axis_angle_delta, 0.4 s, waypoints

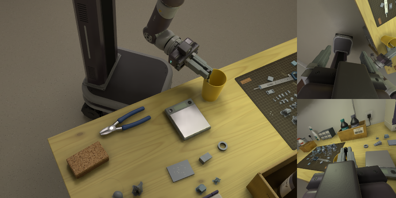R 392 -363 133, 90 -43 -8, -44 -88 -16, 9. L 413 -22 299, 0 0 -100, 0 -100 0, 94. Camera 377 -1054 941, -13 55 -83, 95 30 5

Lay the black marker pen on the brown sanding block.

right position: -0.4 -0.8 8.6; rotation: -0.39 0.46 -0.80 1.6; gripper: 0.0
left position: 0.0 0.0 0.0; rotation: -0.71 -0.70 -0.01 0.1
